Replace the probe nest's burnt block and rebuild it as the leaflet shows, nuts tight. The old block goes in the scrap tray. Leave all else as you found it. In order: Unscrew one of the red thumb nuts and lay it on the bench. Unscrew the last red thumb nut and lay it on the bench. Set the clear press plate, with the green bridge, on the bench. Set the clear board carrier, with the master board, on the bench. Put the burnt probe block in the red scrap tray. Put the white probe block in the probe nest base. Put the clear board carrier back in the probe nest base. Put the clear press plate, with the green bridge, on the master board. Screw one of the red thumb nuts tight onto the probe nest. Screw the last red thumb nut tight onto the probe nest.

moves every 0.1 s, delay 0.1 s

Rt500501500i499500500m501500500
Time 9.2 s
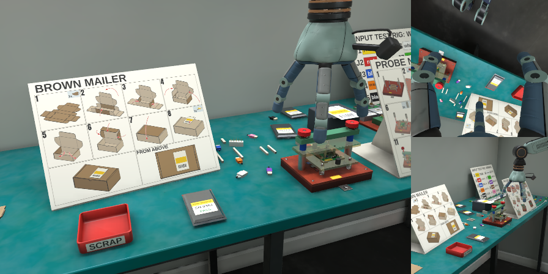C523 R543545377500600500402500479142t500418647i571541647m429541647e607460324

R504499503500501500500t500512500i490494500m510494500
R509498507500504500500
R520495514500508500500t500510499i491495499m509495499
R531492522500512500500t500507499i491495499m509495499
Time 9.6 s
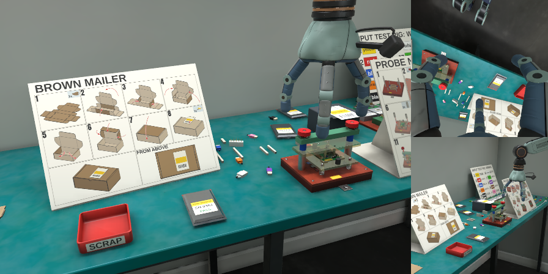C523 R546545379500600500402500483125t500429647i561535647m439535647e607460323

R540490529500516500500t500506500i490495500m510495500
R545490532500519500500t500505500i490494500m510494500
R548489534501519499500t500506500i489494500m511494500
R548489535501519499500t500507500i490494500m510494500
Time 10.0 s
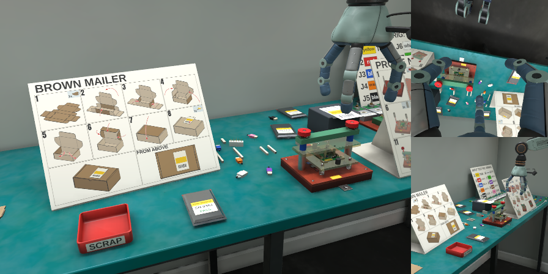C523 R564541391499600499400499507103t500437647i550529647m450529647e608459319

R548489535500519499500t500508500i490494500m510494500
R548489534500520499500t500508500i490494500m510494500
R546489533500519498500t500509500i490494500m510494500
R544490531500517498500t500509500i490494500m510494500
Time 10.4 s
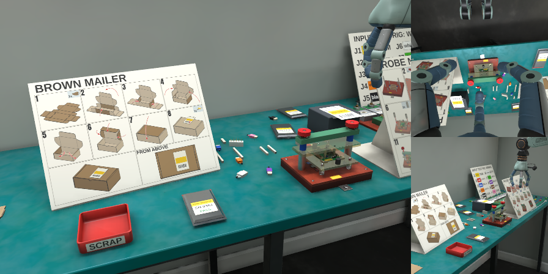C523 R586535404499600500406499535078t500446646i538522647m462522647e605460320

R535493525501513499500t500511500i491495500m509495500
R524495517501510499500t500512500i496497500m504497500
R514497510500506499500t500512500i497498500m503498500
R507499505500503499500t500501500i498499500m502499500
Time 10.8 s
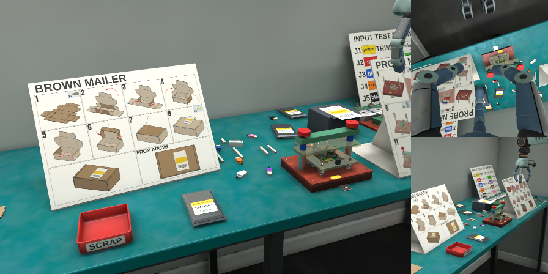C523 R599532413499600500414500552056t500460647i529517647m471517647e603461326

R503499503t500513496i480489492m520489492
R501499501t500505500i499500500m501500500
Rt500516496i484491493m516491493
Rt500498502i509505503m491505503
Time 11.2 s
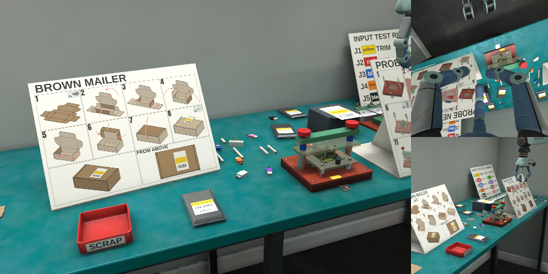C523 R601532414500600500415500553035t500470645i520512644m480512644e603461328

hold
B505500502
B518502507
B534503512
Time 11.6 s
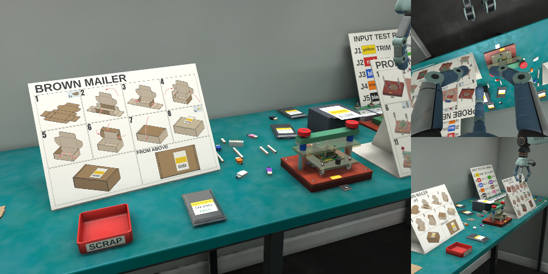C523 R600532414500600500415500552046t500468647i526515646m474515646e603461328

B545504516
B547505517
B541504515
B528503510
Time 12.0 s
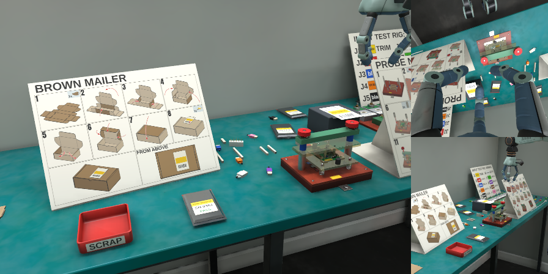C523 R589532433500600500413500548047t500468647i527516646m473516646e597461344

B511501504
hold
hold
hold
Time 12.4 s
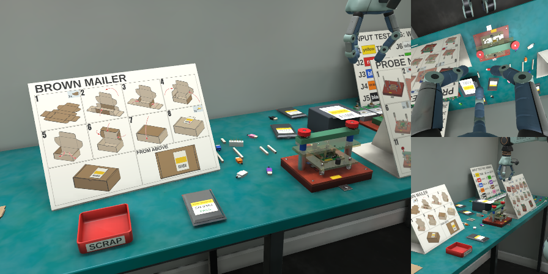C523 R586532436500600500412500547047t500468647i527516646m473516646e594461351

hold
hold
hold
R500507500
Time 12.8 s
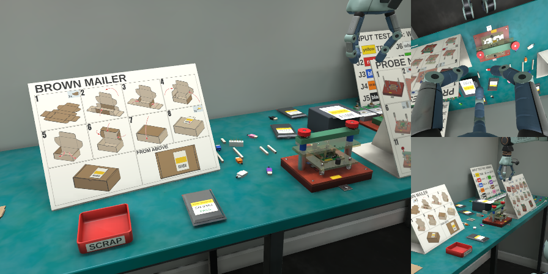C523 R586532436500600500412500547047t500468647i527516646m473516646e594461351

R499515501
R498529502
R498541502
R499546502
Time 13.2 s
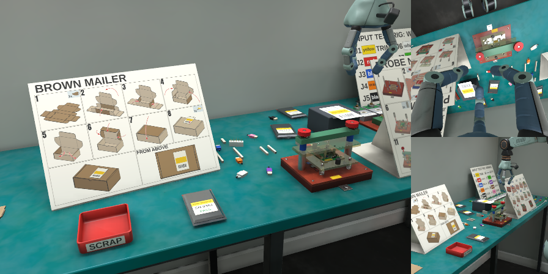C523 R586542437500600500412500547047t500468647i527516646m473516646e594461352

R499544501
R500535500
R500523500
R500513500
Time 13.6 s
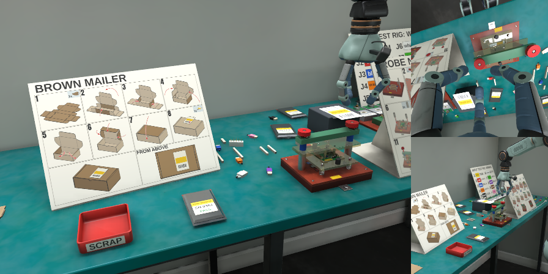C523 R586558438500600499412500547047t500468647i527516646m473516646e594463358

R500507500
hold
hold
hold
hold
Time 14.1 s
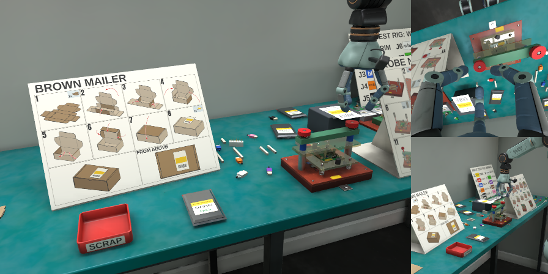C523 R586561438500600500412500547047t500468647i527516646m473516646e593463359

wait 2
R500502500501518500500
R500504499501536500500
R500505499500545500500
R500506500500549500500
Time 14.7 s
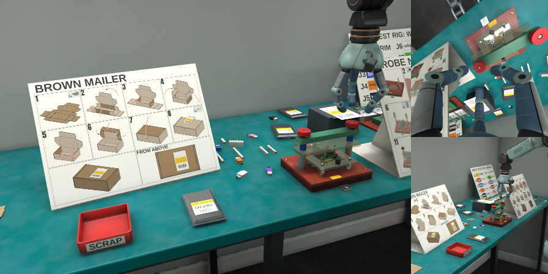C523 R586562437500600501433500575047t500468647i527516646m473516646e593463359

R500506500500551501500
R500506500500552501500
R500505500500552500500
R500505500500552500500
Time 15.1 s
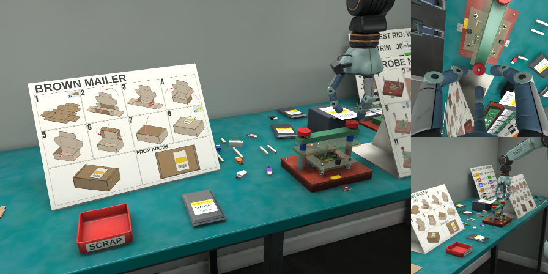C523 R586565438500600500504500600047t500468647i527516646m473516646e593463360

R500506499500552500500
R500506499500550500500
R500506500500545501500
R500508500500538501500
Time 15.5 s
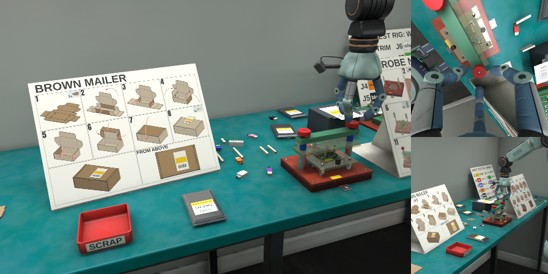C523 R586567437500600500572500570047t500468647i527516646m473516646e593464361

R500511500500531500500
R500512500500523500500
R500509500500515500500
R500506500500509500500
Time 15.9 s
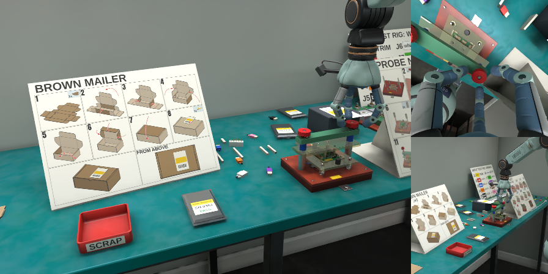C523 R586572437500600500594500534047t500468647i527516646m473516646e593464363

R500503499500504500500
hold
hold
hold
R500501501
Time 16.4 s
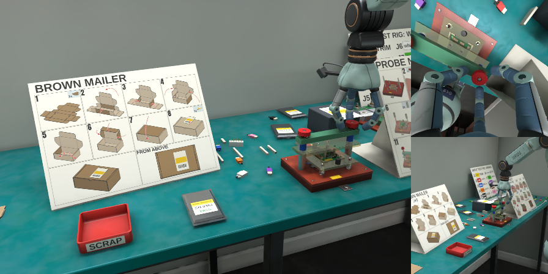C523 R586573437500600500596500529047t500468647i527516646m473516646e593464364

R500503501
R500504500
R500505500
R500500500
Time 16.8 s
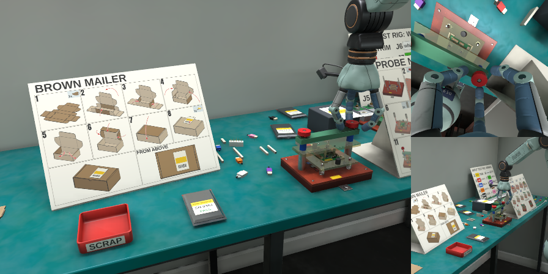C523 R586574437499600500596500529047t500468646i527516646m473516646e593465364

hold
hold
hold
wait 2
R500499499t500505500i497498500m504498500
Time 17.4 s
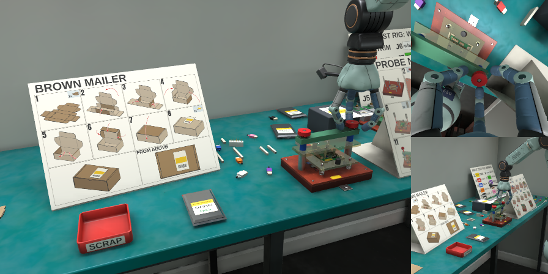C523 R586573437500600500596500529047t500468647i527516646m473516646e593465364

R500498499500498500500
Rt500505500i497498500
R500499500500498500500t500505500i496498500m504498500
R500500500500497500500t500505500m503498500
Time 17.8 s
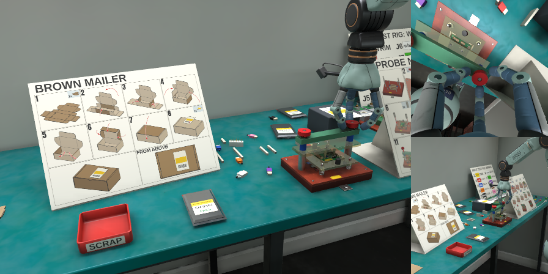C523 R586573437500600500595500531039t500473647i524514646m476514646e593464364

R500500500500496500500t500505500i496498500m503498500
R500500500500495500500t500505500i497498500m503498500
R500500500500491500500t500505500i497498500m503498500
R500500500500472499500t500500499i497498500m504498500
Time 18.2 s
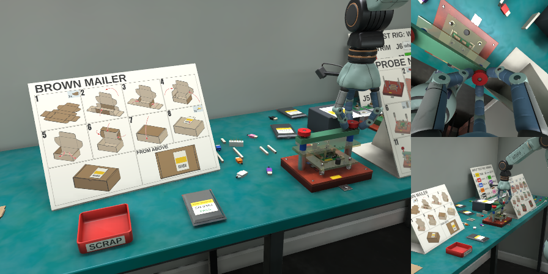C523 R586573437500600500593500537029t500479647i520512646m480512646e593464364

R501500500500452499500t500499499i496498500m504498500
R501500500500443500500t500501500i501500500m500501500
R500500500500441500500t500511497i490493495m510494495
R500500500500441500500t500520491i480486487m519489488
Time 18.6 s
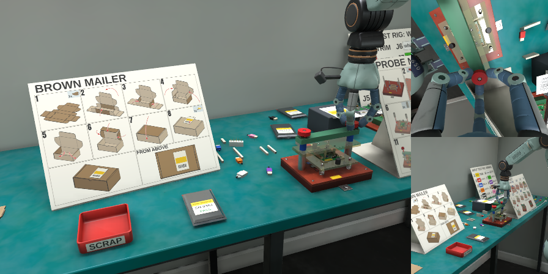C523 R586573437500600500547500588027t500479647i519512647m482510646e593464364

R500500500500441500500t500524486i473483481m527485481
R500499500500441500500t500523487i474483482m528487482
R500499500500440500500t500522488
R499499500500441500500i475482483
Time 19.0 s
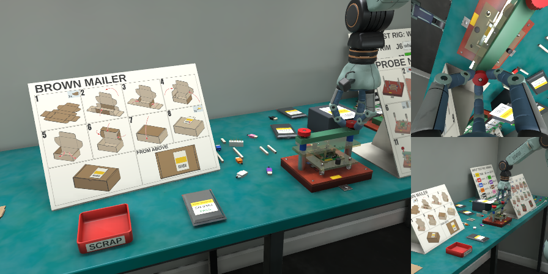C523 R586573437500600500461500592021t500483646i516512645m483508645e593464364

R499499500500441500500m528488483
R499499500500441500500
R499499500500441500500
R499499499500440499500i476482483m528489482
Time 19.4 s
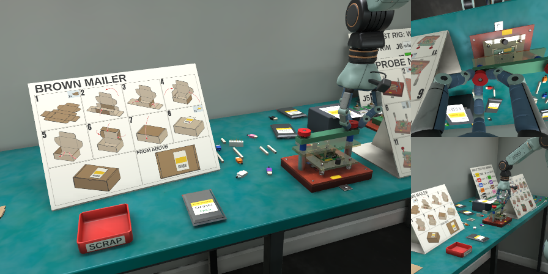C523 R586573437500600500404500528021t500482646i516512645m483508645e593464364

R499499499500441499500
R499499499500441500500m529490483
R499499498500441500500
R500499498500441500500
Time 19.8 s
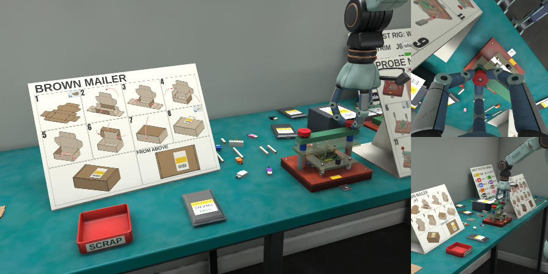C523 R586573438500600500418500443021t500482646i516511645m483508645e593465364

R500499498500444500500
R500499498500465500500
hold
R501499498500498500500
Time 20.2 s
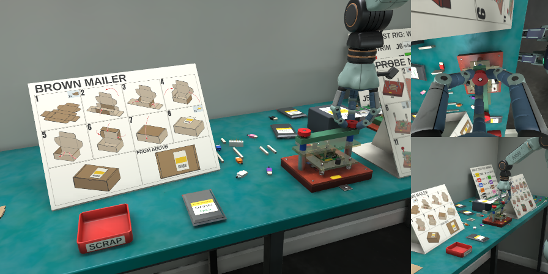C523 R586573438500600500468500405021t500482646i517511645m483508645e593464364

Rm528491483
hold
R500500499500500500500
hold
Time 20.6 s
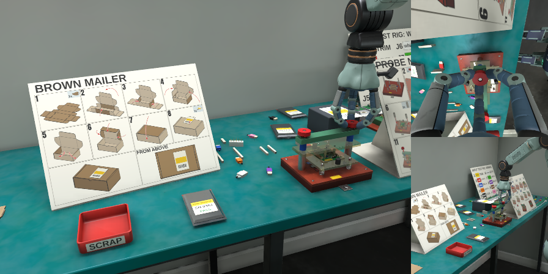C523 R586573438500600501469501405021t500482646i517511645m484509645e593464364

hold
hold
R500500500500500500500
hold
hold
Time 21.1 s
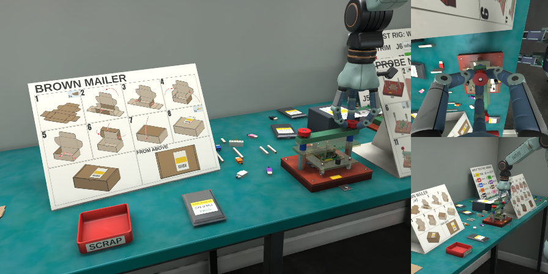C523 R585573438500600501470501405021t500483646i517511645m484509645e593464364

hold
Rt500521489i476483484m526489484
R500499498500502500500t500510495i488491494m514496494
R500499497500503500500t500499500i500500501m500500501
R500499498499504500500t500498500i502502500m498501500
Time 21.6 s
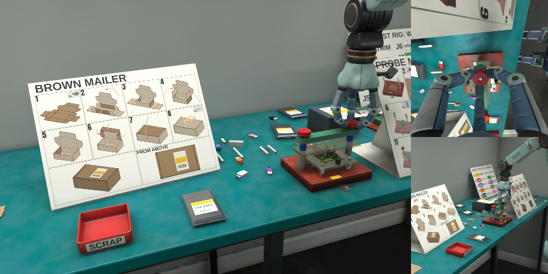C523 R585573438500600501469501405022t500482646i518511646m484509645e593464364

R501499498499508500500t500497500i503503500m497502500
R501500499500526500500t500499499
R500500499500546500500i501501500
R500500500500555500500i499500500
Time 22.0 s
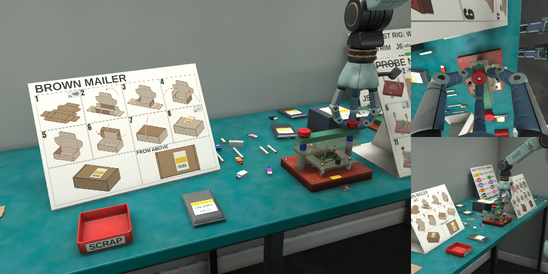C523 R586573437500600500451500413030t500477646i520513646m481511646e593464363

R500500500500556500500
R500500500500557500500
R500500500500557500500
R500500500500556500500
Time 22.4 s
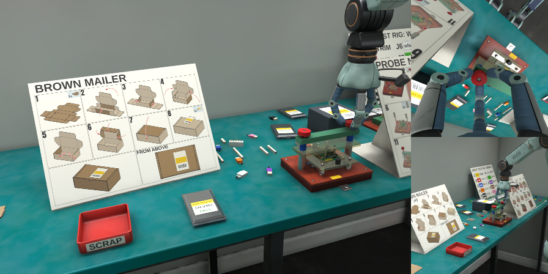C523 R586573437500600500402500479030t500478646i520513646m480512646e593464363

R500500500500557501500t500498500i501500500m499500500
R500500500500557501500
R500500500500557500500
R500500500499556500500i501500500m499501500
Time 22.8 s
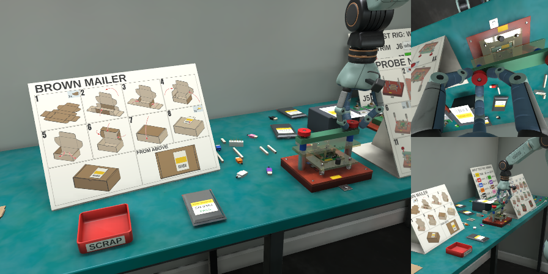C523 R586573437500600501420499559031t500476646i520513646m480512646e593464363

R500500500500557501500t500499500
R500500500500557500500t500499501
R500500500500557500500i501500501m499500501
R500500500500556500500
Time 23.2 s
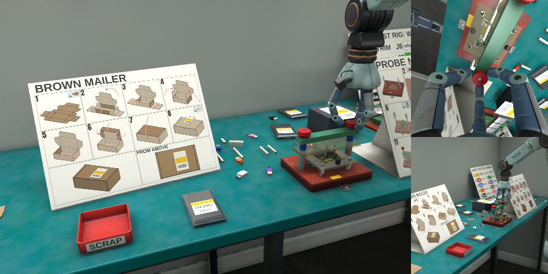C523 R586573437500600500492500600033t500475646i521513646m479512646e593464363

R500500500500556500500
R500500500500557500500
R500500500500556501500
R500500500500557501500
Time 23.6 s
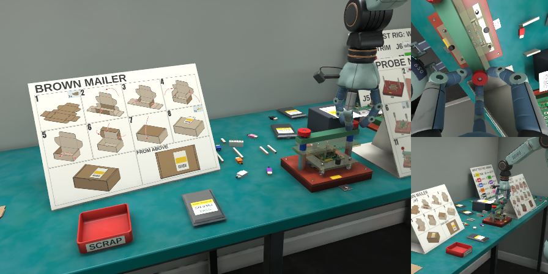C523 R586573437500600500569500572034t500475647i522513647m478512647e593464364

R500500500500556500500
R500500500500556500500
R500500500500557500500
R500500500500557500500
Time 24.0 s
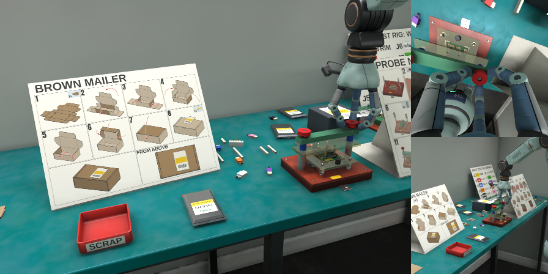C523 R586573437500600500600500495034t500475647i522513647m478512647e593464364

R500500500500552500500
R500500500500533500500
hold
hold
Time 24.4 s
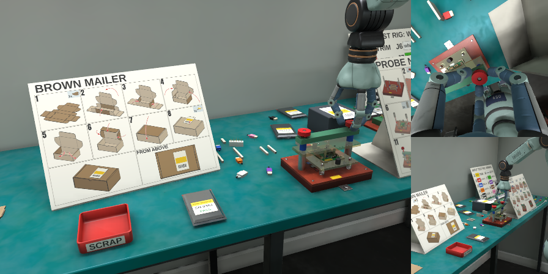C523 R586573437500600500573500431034t500475647i522513647m478512647e593464363

R500500500500500500500
hold
Rt500505500i495497500m505497500
R500500500500499500500
R499500500500498499500t500505500i495497500m505497500
R499500500500496499500t500501500i499499500m505497500
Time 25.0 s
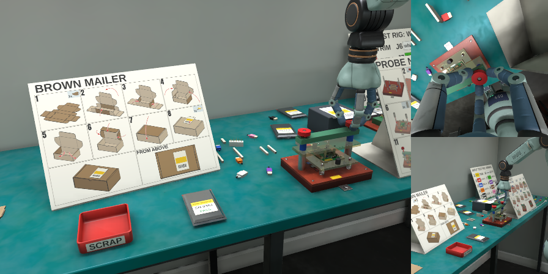C523 R586573437500600500572500431028t500478647i519511647m481511647e593464363

R500500500500492500500t500503499i495497498m504498498
R500500500500474500500t500508497i489493494m510495495
R500500500500455500500t500510495i486491492m512494493
R500500500499445500500t500511495m513494493
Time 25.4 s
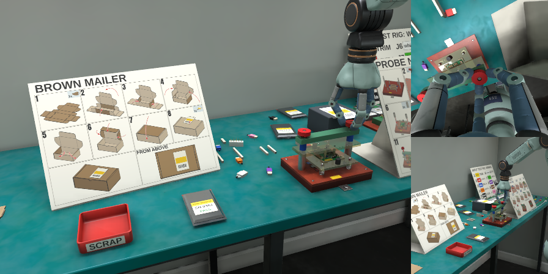C523 R586573437500600500584500446025t500479647i518511647m483509647e593464363

R500500500499443500500t500511495i486489492m514493493
R499499500500443500500t500512495i484488492m515492492
R499499500500443500500t500513494i484488491m516491491
R499499500500443500500
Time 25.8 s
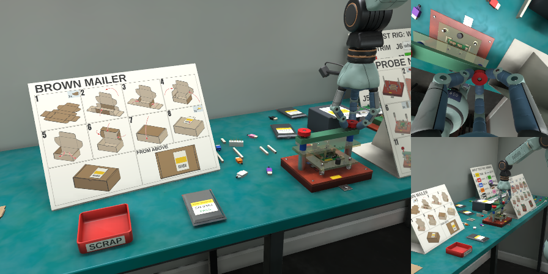C523 R586573437501600500597499526023t500481646i517511647m484510646e593464364

R499499500500443500500i484487490
R499499500500443501500
R499499500499444500500
R499499500500443500500
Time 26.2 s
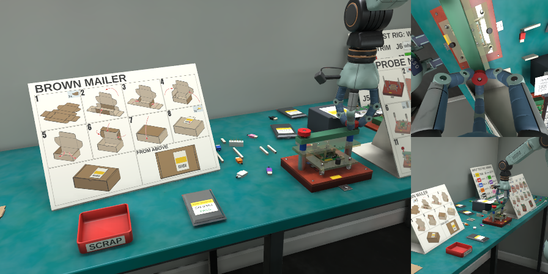C523 R586573437500600500544500590023t500481646i517511647m483510646e593464363

R499499499500443500500
R499499499500443500500
R499499499500443500500
R499499499500444500500
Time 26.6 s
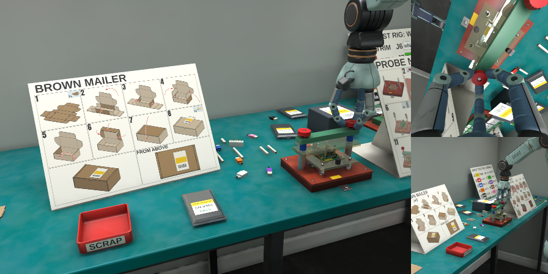C523 R586573437500600500461500592023t500481646i516511646m483509646e593464364

R499499499500443500500i486487491
R500499499500443500500
R500499499500443499500
R500499499500443499500
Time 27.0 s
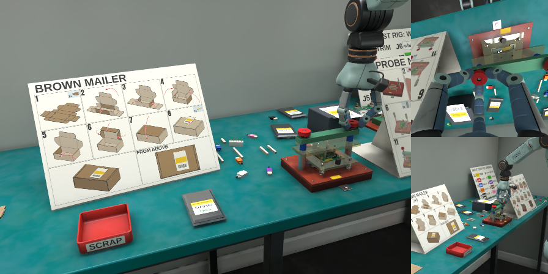C523 R586573437500600500405499532023t500480646i517511646m483509646e593464363

R500499499499443500500
R500499499499444500500
R500499499500443500500
R500499499500443500500
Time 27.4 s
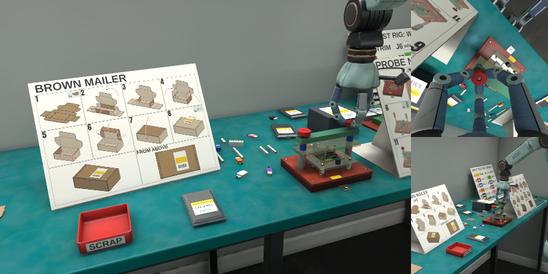C523 R585573437500600500414500449023t500480646i517510646m483509646e593464364

R500499500500447500500
R500499500500467500500
R500499500500488500500
Rt500511495i488488493m513493493
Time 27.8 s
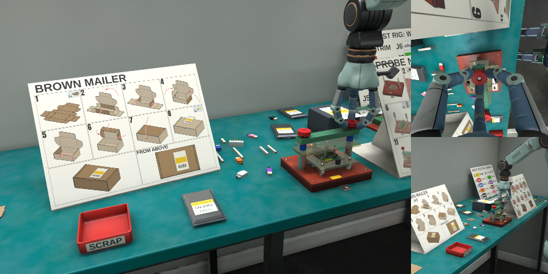C523 R585573437500600500467500406023t500480646i517510646m484509646e593464364

Rt500509497i490490495m511495495
Rt500509496
Rm511494495
Rt500505498i494495497m505497497
